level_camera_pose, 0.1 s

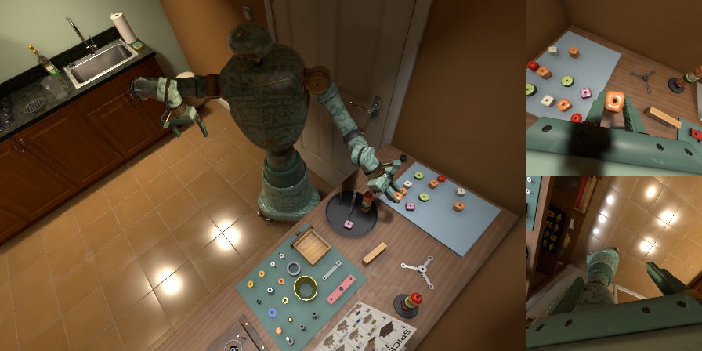R -424 700 756, 0 100 0, -99 0 16, 110. L 336 939 521, 57 69 -44, -61 0 -79, 30. Base. Camera 1980, -15 80 58, 98 19 0
R394675439500600500401500516110 L584735380557569456439500421030 B500500500

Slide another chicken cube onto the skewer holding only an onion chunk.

L570730378559569457441500419028
